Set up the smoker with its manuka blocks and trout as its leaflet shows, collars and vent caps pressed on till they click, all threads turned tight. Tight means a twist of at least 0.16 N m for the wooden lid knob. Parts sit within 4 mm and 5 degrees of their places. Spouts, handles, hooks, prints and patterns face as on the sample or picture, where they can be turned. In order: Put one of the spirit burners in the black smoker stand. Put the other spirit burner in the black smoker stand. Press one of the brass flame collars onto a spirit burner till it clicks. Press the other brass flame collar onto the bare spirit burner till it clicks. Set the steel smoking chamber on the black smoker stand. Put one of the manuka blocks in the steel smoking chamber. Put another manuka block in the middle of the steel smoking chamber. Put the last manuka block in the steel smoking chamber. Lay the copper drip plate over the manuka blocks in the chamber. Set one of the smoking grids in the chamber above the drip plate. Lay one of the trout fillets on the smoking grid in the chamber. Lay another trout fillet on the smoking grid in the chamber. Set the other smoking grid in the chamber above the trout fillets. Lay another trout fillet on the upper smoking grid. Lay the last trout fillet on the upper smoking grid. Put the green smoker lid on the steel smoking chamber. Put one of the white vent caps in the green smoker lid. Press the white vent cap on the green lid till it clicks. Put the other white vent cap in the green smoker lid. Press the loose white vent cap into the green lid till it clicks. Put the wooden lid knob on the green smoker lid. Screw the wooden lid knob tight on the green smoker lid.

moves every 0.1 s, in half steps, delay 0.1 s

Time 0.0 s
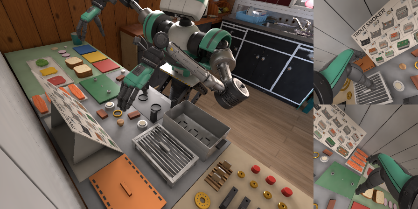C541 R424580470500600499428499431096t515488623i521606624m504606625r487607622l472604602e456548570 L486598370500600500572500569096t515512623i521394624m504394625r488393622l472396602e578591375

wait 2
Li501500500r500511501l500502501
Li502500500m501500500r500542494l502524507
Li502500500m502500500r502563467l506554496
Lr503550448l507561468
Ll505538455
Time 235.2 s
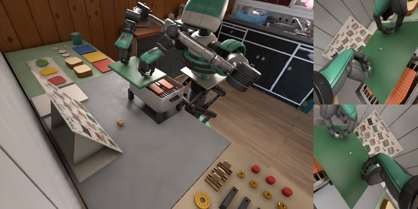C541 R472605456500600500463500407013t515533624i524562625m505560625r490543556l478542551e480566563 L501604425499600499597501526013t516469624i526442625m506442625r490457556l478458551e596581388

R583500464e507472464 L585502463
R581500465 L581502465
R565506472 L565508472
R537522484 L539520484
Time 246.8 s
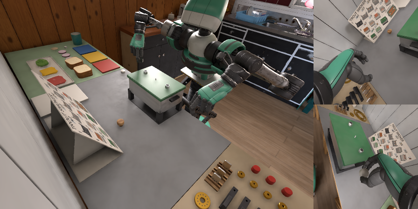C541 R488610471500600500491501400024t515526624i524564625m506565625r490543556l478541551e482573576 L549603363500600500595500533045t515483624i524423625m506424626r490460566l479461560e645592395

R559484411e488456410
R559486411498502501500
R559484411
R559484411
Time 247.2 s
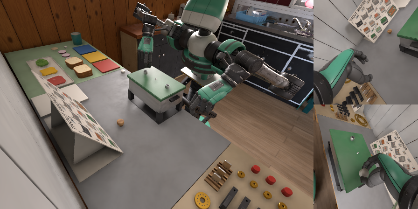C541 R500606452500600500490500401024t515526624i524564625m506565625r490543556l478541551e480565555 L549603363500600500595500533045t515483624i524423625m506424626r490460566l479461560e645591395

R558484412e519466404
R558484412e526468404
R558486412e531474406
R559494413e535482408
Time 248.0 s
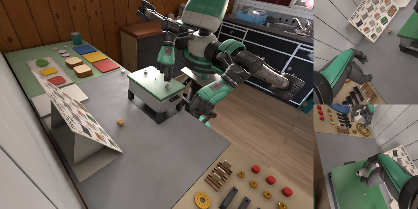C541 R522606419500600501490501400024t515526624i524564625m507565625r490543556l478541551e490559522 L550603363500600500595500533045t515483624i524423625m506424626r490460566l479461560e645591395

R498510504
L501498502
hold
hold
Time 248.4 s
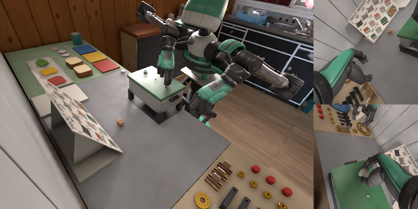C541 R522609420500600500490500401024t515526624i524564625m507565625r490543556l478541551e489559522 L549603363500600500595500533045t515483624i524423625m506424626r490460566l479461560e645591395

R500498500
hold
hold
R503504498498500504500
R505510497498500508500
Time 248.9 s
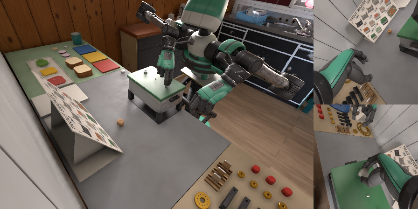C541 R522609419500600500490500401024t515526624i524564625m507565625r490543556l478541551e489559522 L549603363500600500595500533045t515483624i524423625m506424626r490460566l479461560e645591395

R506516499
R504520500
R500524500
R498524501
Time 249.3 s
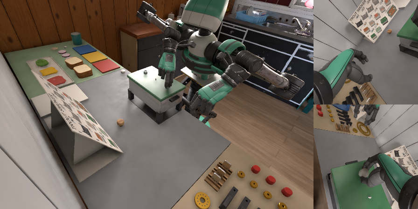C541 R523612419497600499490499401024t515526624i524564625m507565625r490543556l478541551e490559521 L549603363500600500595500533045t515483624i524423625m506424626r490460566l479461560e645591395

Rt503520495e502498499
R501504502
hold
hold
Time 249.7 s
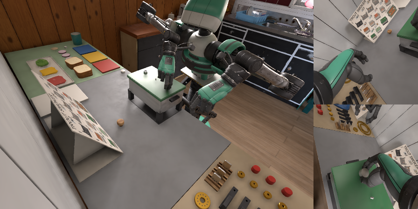C541 R523614419497600499490498401024t515525624i524564625m507565625r490543556l478541551e490559521 L549603363500600500595500533045t515483624i524423625m506424626r490460566l479461560e645591395

hold
Rt501511498i499496499m499494498
Rt499500500i500499500m500499500
Rt500499500i500501500m500501500
Rt500499500i500502500m501502500
Rt500498500i500502500m500502500
Rt500497500i500503500m500502500
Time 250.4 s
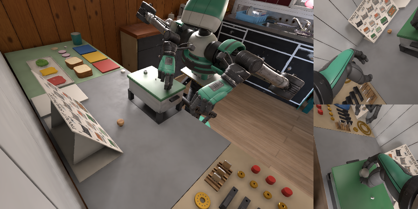C541 R523615419497600499490499401028t515523625i524566625m507567625r490543556l478541551e490559521 L549603363500600500595500533045t515483624i524423625m506424626r490460566l479461560e645591395

Rt500493500i500507500m500507500r500498504l500500502
Rr500499503l500499503
Rt500494500r500498507l501498506
R500500500i500502500r500499504
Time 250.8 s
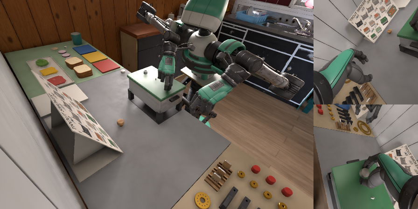C541 R523615419497600499490499401040t515518625i524573625m507574625r490542559l478541553e490559521 L549603363500600500595500533045t515483624i524423625m506424626r490460566l479461560e645591395

R500492500499500498500r500500504l500500503
R501476502500500496500t500499499r500500502l500500502
R500466496501500495500t500502500r500500502l500500502
R496468481t500503500
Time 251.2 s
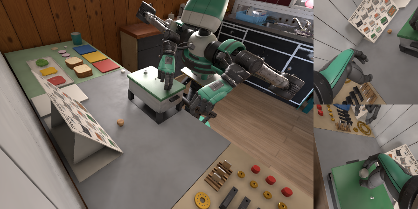C541 R523611419499600499490499401043t515516624i524574625m507574625r490541564l479540558e490559521 L549603363500600500595500533045t515483624i524423625m506424626r490460566l479461560e645591395

R497480471501500497500t500503500r500499501
R497490467t500502500r500499501
R497500474r500499501
R498510488
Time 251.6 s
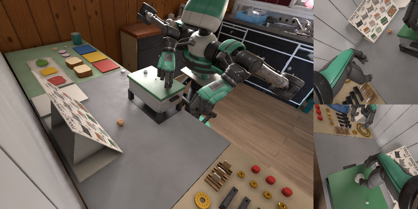C541 R522608413501600500490500401040t515519624i524574625m507574625r490540565l479540559e492560516 L549603363500600500595500533045t515483624i524423625m506424626r490460566l479461560e645591395

R499514498
R501514502
R500520500
R500526500
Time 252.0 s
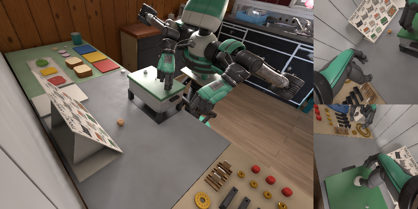C541 R522609413501600499490500401040t515519624i524574625m507574625r490540566l479540559e492561516 L550603364500600500595500533045t515483624i524423625m506424626r490460566l479461560e645591395

R497530499
hold
hold
Rt501499501
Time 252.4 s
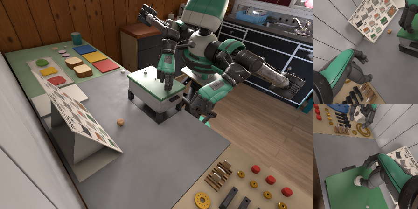C541 R522610413501600500490500401039t514520623i524574625m507574625r490540566l479540559e492561515 L550603364500600500595500533045t515483624i524423625m506424626r490460566l479461560e645591395

Rt501499502
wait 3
Rt502498501
R498524501e498496508
R498516501
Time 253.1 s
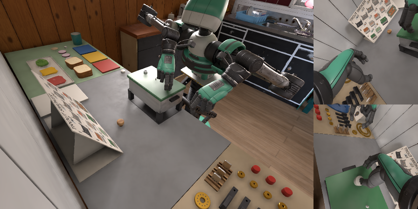C541 R522609413501600500490501401039t515520625i524574625m507574625r490540566l479540559e492561515 L550603364500600500595500533045t515483624i524423625m506424626r490460566l479461560e645591395

R500506500
R500498500t501497501
R501494509t501497500
R503492526t501497500
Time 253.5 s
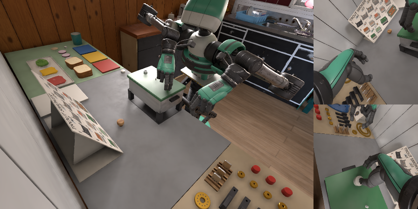C541 R522609413501600500490501401041t516518625i524574625m507574625r490540566l479540559e492560516 L549603363500600500595500533045t515483624i524423625m506424626r490460566l479461560e645592395

R504498535t500500499
R505512532t499501499
R501524522
R501530509t499501500
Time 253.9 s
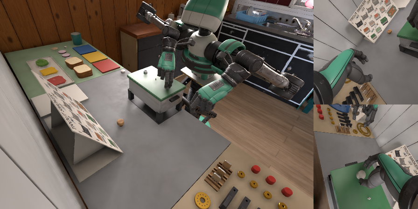C541 R523611419500600499490499401041t515519624i524574625m507574625r490540566l479540559e489560521 L549603363500600500595500533045t515483624i524423625m506424626r490460566l479461560e645591395

R499526503
R501514502
hold
hold
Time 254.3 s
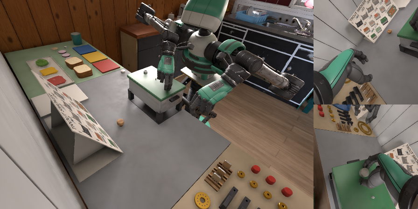C541 R523614420500600500490500401040t515519625i524574625m507574625r490540566l479540559e489561521 L549603363500600500595500533045t515483624i524423625m506424626r490460566l479461560e645591395

hold
hold
hold
R500500500
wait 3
R500500500
hold
hold
R498500501t500505500i500495500m499495500
hold
R500500500t500505500m500495500
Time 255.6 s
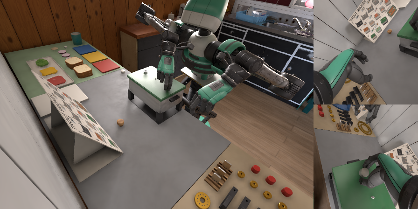C541 R523614419500600500490500401033t515523625i524570625m506571625r490540566l479540559e489561521 L549603363500600500595500533045t515483624i524423625m506424626r490460566l479461560e645591395

Rt500505500i500496500m500495500
Rt500505500i500496500m500495500
Rt500500499i500496500m500498500
Rt500501499i499500500
Rt501509498i499497499m500496498r500500499
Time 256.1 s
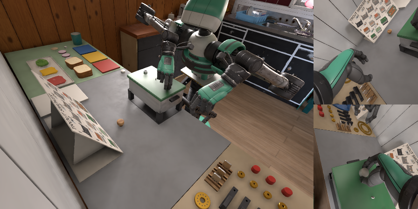C541 R523615419500600500490500401027t515525624i524567625m506567626r490540566l479540559e489561521 L549603363500600500595500533045t515483624i524423625m506424626r490460566l479461560e645591395

Rt501517496i499494498m500492497r500500497l500500498
Rt502522494i499491497m500490496
R500496500i499491498r500500497l501500497
R502492499r500500497
R502492499r500500497l501501498
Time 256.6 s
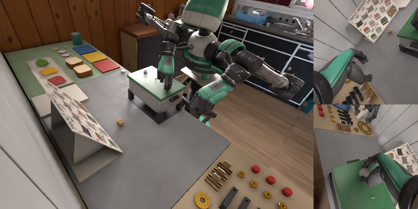C541 R523614419500600500490500401024t516527624i524566625m506567625r490540562l479540556e489561521 L549603363500600500595500533045t515483624i524423625m506424626r490460566l479461560e645591395

Rr500500497l500501498
R501496502
Rt501520494r500501497l500500498
hold
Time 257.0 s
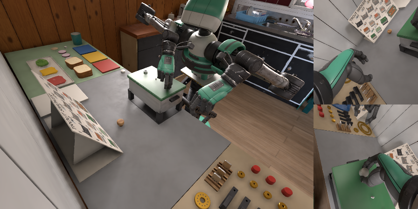C541 R523614419500600499490500401024t516527624i524566625m506567625r490540559l479541554e489561521 L549603363500600500595500533045t515483624i524423625m506424626r490460566l479461560e645591395

Rl500501498
hold
Rr499501499
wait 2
R500502500r500502499l500500499
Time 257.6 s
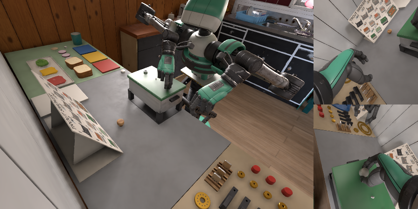C541 R523614419500600499490500401024t516527624i524566625m506567625r490541557l478542552e489561521 L549603363500600500595500533045t515483624i524423625m506424626r490460566l479461560e645591395

R500506500
Re502498499
hold
hold
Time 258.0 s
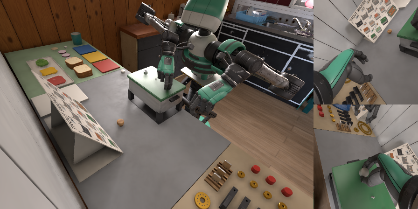C541 R523615419500600500490500401024t516527624i524566625m506567625r490543556l478542551e489561521 L549603363500600500595500533045t515483624i524423625m506424626r490460566l479461560e645591395

Rt500515496i499493498m499492497
Rt500505499i500498499m500497499
Rt500499500i500501500m500501500
Rt500499500i500501500
Rt500498500i500502500m500502500
Rt500498500i500502500m500502500
Rt500495500i500505500m500506500r500499501l500499501
Rt500492500i500508500m500508500r500499502
Rm500506500r500498506l501498505
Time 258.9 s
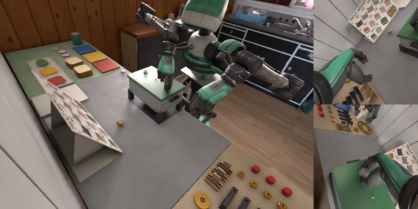C541 R523614419500600500490500401038t515521624i524573625m506574625r490542557l478541552e489561521 L549603363500600500595500533045t515483624i524423625m506424626r490460566l479461560e645591395

Ri499504500r500499504l501499504
Rr500499507l501498504
Rl500500504
R500496500r500499503
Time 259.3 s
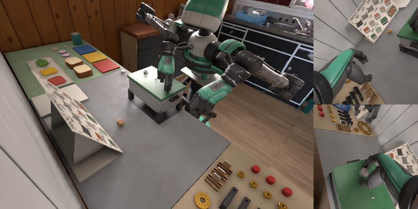C541 R523615419500600500490500401045t515517624i523577625m506577625r490541564l479539557e489561521 L549603363500600500595500533045t515483624i524423625m506424626r490460566l479461560e645591395

R501474502r500500502l500500502
R497452506
R478444531500504500500r500500501l501500501e496480537
R461452557500508500500e486480564
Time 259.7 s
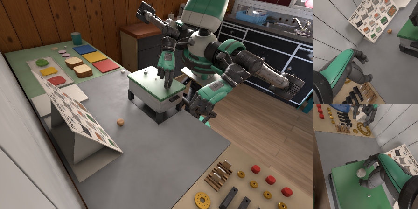C541 R521607422500600500489500401045t515517624i523577625m506577625r490540566l479539559e489558524 L549603363500600500595500533045t515483624i524423625m506424626r490460566l479461560e645591395

R445476577500510500500e476492583
R439498586500512500500e472506592
R434514591502514499500e474516596
R436514590502514499500e480520597
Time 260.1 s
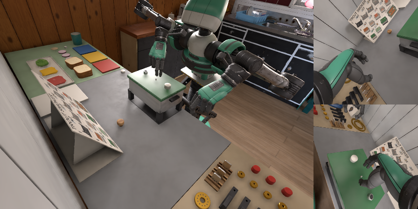C541 R509605439501600499480499402045t515517624i523577625m506577625r490540566l479539560e483559543 L549603363500600500595500533045t515483624i524423625m506424626r490460566l479461560e645591395

R436514590501512502500e485526599
R436512590501512502500e493528596
R436512590502514499500e499532595
R436512590502514499500e505536594
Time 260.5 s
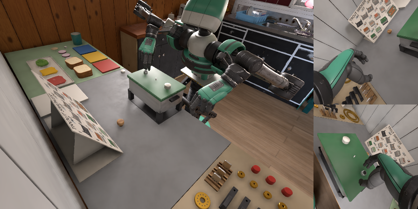C541 R495608457500600499471499404045t515517624i523577625m506577625r490540566l479539560e482565564 L549603363500600500595500533045t515483624i524423625m506424626r490460566l479461560e645592395

R436514590503512501500e511540595
R437514587502512499500e517544590
R437512587502512499500e522546582
R438512589501514502500e528550581
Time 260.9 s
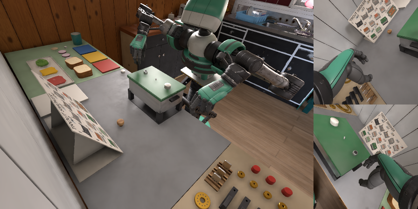C541 R482611476501600499462499407045t515517624i523577625m506577625r490540566l479539560e485574584 L549603363500600500595500533045t515483624i524423625m506424626r490460566l479461560e645592395

R436512590501514502500e534548575
R436514590502512499500
R435512588502512499500
R437512587500514500500
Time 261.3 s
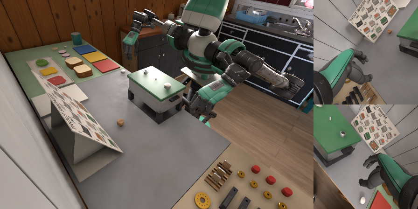C541 R468613495501600499454499411045t515517624i523577625m506577625r490540566l479539560e493585599 L549603363500600500595500533045t515483624i524423625m506424626r490460566l479461560e645591395

R437512587501514502500
R437516587503512501500
R441532582502512499500
R447550572500510500500
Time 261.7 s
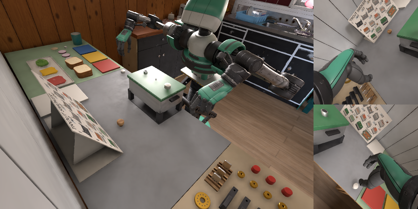C541 R454619515501600499444500417045t515517624i523577625m506577625r490540566l479539560e501594608 L549603363500600500595500533045t515483624i524423625m506424626r490460566l479461560e645591395

R461574552500508500500
R477594532e528528516
R491606512501502502500e519522510
R498602501e513516506
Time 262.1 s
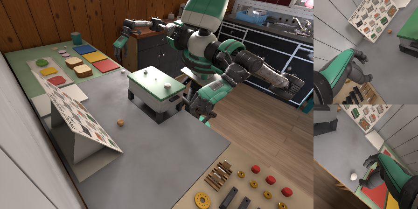C541 R449636521501600499442500418045t515517624i523577625m506577625r490540566l479539560e507599612 L549603363500600500595500533045t515483624i524423625m506424626r490460566l479461560e645592395

R502582499
R503560501
R500532500
R500510500
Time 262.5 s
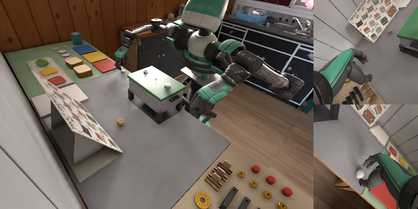C541 R449650521500600500442500418045t515517624i523577625m506577625r490540566l479539560e508600612 L549603363500600500595500533045t515483624i524423625m506424626r490460566l479461560e645591395

hold
hold
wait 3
R500512500
R501526502499502498500
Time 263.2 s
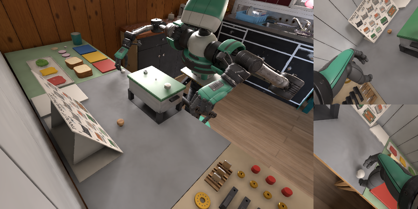C541 R449650521500600499442499418045t515517624i523577625m506577625r490540566l479539560e508600612 L549603363500600500595500533045t515483624i524423625m506424626r490460566l479461560e645591395

R501532502
R500528500
R500518500
hold
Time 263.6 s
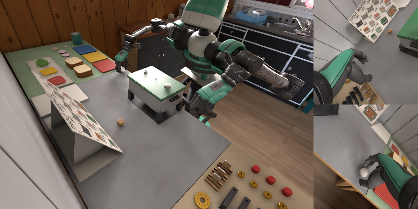C541 R450656521501600499442500419045t515517624i523577625m506577625r490540566l479539560e508600612 L549603363500600500595500533045t515483624i524423625m506424626r490460566l479461560e645591395

hold
hold
Rt500505500i500495500m500495500
hold
Rt500505500i500495500m500495500
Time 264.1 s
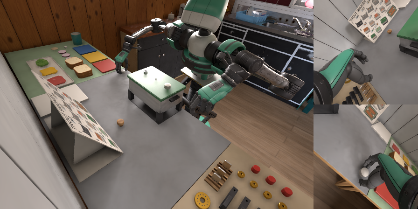C541 R450657521501600499442500419041t515519624i523574625m506574626r490540566l479539560e508600612 L549603363500600500595500533045t515483624i524423625m506424626r490460566l479461560e645591395

Rt499504500i500495500m500495500
Rt499504500i500495500m500495500
Rt500504500i500495500m500494500
Rt500505500i500495500m500494500
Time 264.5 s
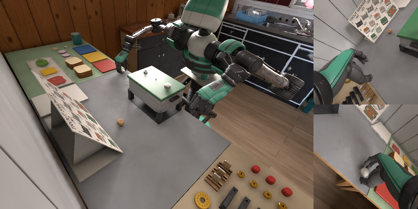C541 R450657521501600499441500419029t515524625i523568625m506568626r490540566l479539560e508600612 L549603363500600500595500533045t515483624i524423625m506424626r490460566l479461560e645591395

Rt501500500i500495500m500497500
Rt501507498i500497499m500497498r500500499l500500499
Rt501516496i499495498m500494497r500500497l500500497
Rt502523493i499493497m500492496
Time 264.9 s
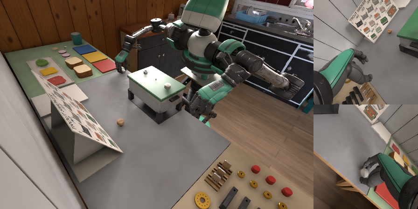C541 R450657521501600499441500419026t515524624i524566625m506565625r490540566l479539559e508600612 L549603363500600500595500533045t515483624i524423625m506424626r490460566l479461560e645591395

Rt501521494i499491497r500500497l501500497
R504488495i499490497m499491496r500500497l501501498
R508468486r500500497l501501498
R519450468m499490497r500500497l500500498
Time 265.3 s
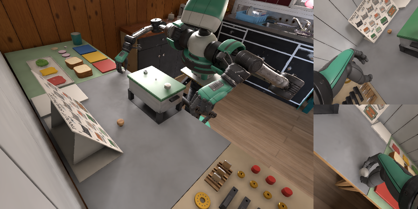C541 R450655521501600499441500419024t515527624i524566625m506565625r490540562l479540555e508600612 L549603363500600500595500533045t515483624i524423625m506424626r490460566l479461560e645591395

R534442443
R545440426r500500497l500500498
R548440419
R549440421
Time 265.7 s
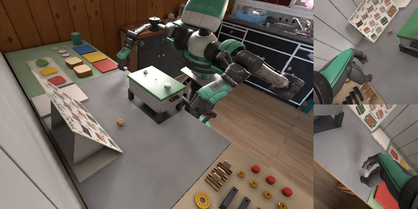C541 R457643508500600499442500419024t515527624i524566625m506565625r491540559l479540553e500595607 L549603363500600500595500533045t515483624i524423625m506424626r490460566l479461560e645591395

R549440421r499501499l500501499
R549440421e450446441 Le502500499
R549440421
R549440421r500501499l500501499
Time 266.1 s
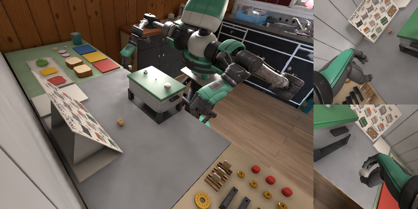C541 R468631491501600499442500419024t515527624i524566625m506565625r490541557l478541552e490585595 L549603363500600500595500533045t515483624i524423625m506424626r490460566l479461560e645591395

R549442421
R548440419500500500500
R547438420r500502499e479434415
R549440421
